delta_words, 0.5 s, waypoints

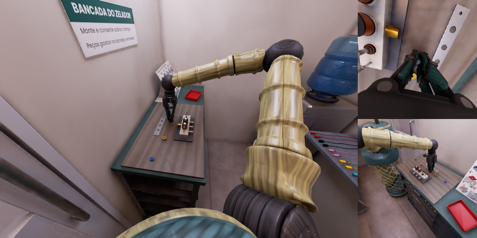R -55 478 641, -1 100 0, -99 -1 16, 9. Head -34 38. Camera 545, 0 62 79, 100 0 0

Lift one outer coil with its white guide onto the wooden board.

R right 1 down 1 tipaway 0 open 18 E500500
